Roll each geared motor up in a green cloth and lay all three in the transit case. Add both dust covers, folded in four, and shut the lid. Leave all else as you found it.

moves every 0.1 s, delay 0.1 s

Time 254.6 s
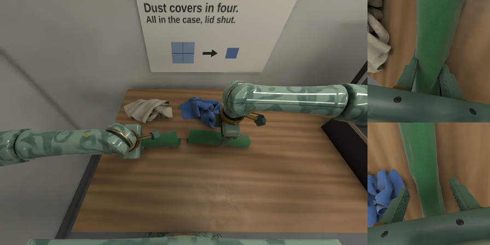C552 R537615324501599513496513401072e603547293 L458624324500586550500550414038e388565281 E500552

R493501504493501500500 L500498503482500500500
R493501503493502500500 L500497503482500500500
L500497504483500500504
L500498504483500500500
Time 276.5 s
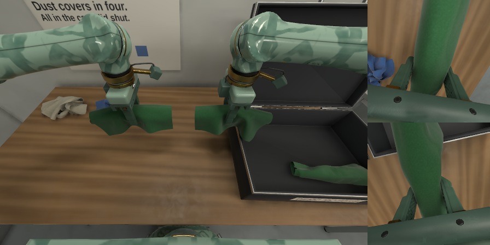C552 R534584321500600500500500400040e602527294 L463583321500600500500500400049e396531293 E500552

B500489500
B500489500
B499489500
B499488500
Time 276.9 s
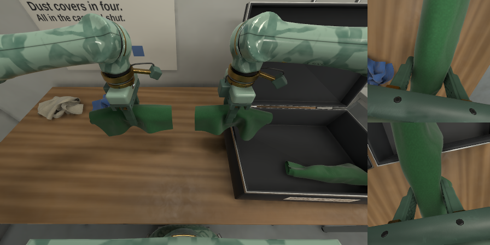C552 R534584321500600500500500400040e602527294 L463583321500600500500500400049e396531293 E500552

B500489500
B500489500
B499489500
B499489500
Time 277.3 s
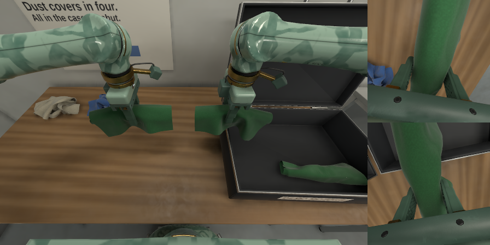C552 R534584321500600500500500400040e602527294 L463583321500600500500500400049e396531293 E500552

B500490499
B500490500
B499490500
B499491500
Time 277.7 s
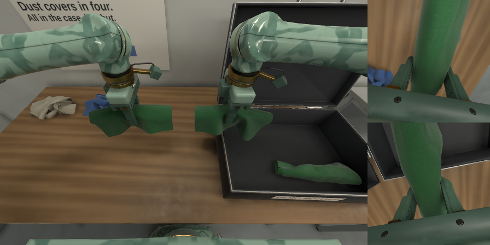C552 R534584321500600500500500400040e602527294 L463583322500600500500500400049e396531293 E500552

B500491500
B500491500
B500492500
B500492500
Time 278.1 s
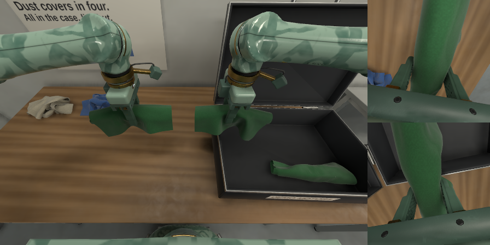C552 R534584321500600500500500400040e602527294 L463583322500600500500500400049e396531293 E500552

B499492500
B499493500
B500494500
B500494500
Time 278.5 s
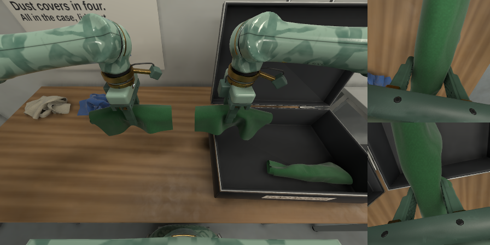C552 R534584321500600500499500400040e601527294 L463583322500600500500500400049e396531294 E500552

B500495500
B500496500
B500496500
B500496500
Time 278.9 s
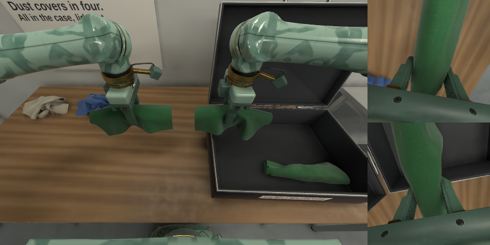C552 R534584321500600500500500400040e602527294 L463583322500600500500500400049e396531293 E500552

B500497500
B499498500
hold
hold
